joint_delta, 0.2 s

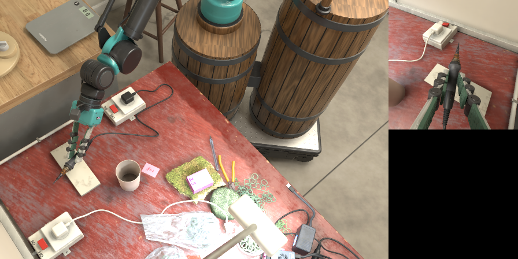R joints -58 39 132 16 45 169, 621 713 95, 21 70 -69, 90 -41 -14, 19. Camera 301 1232 1222, -2 -50 -87, -99 -9 8

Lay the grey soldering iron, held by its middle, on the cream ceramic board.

R501510515502499495481
